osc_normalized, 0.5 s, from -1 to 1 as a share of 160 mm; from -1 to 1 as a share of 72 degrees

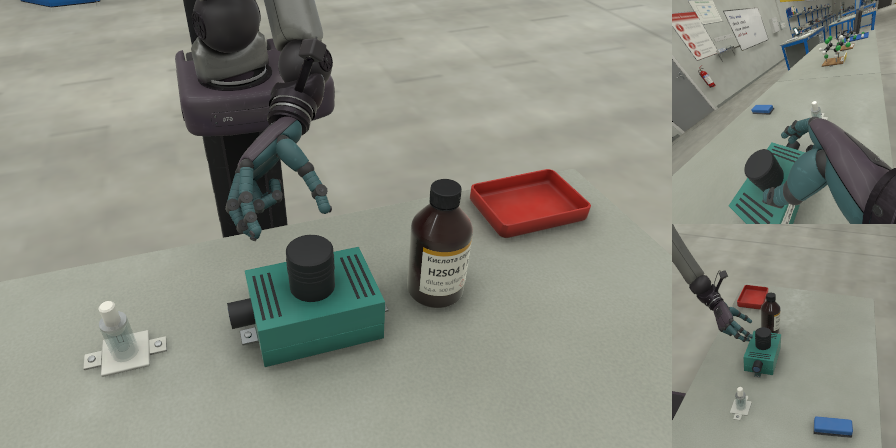R 524 10 149, 79 17 -59, 21 -98 0, 81, tips 15 -1 124, 24 96 126, 6 95 125, -10 40 66, -22 39 59. Camera 1085 -68 587, -76 19 -63, 26 96 -3

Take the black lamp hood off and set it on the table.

[0.224, 0.042, -0.158, 0.000, 0.000, 0.000, -0.32, 0.001, 0.041, 0.000, 0.000, -0.023, 0.000, 0.000, -0.039, 0.000, 0.000, 0.000, 0.000, 0.000, 0.000, 0.000]
